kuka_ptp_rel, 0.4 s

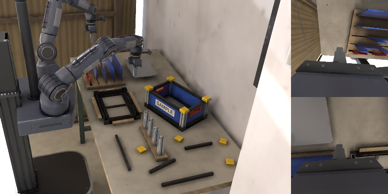R joints -28 77 10 40 -27 77 41, 581 115 66, -1 -1 -100, -1 -100 1, 0. L joints 7 19 -36 91 -5 60 -38, 385 489 152, 0 0 -100, 0 -100 0, 0. Torso joints 503. Base. Camera 6 -1636 1086, 29 79 -54, 95 -32 4

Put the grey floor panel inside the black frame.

R: PTP_REL {A1 0.20, A2 5.42, A3 -0.22, A4 -8.21, A5 0.05, A6 2.06, A7 -2.34}
R: GRIP(0.3)
L: PTP_REL {A1 -0.10, A2 13.02, A3 3.74, A4 -9.65, A5 4.42, A6 -1.03, A7 4.99}
L: GRIP(0.3)
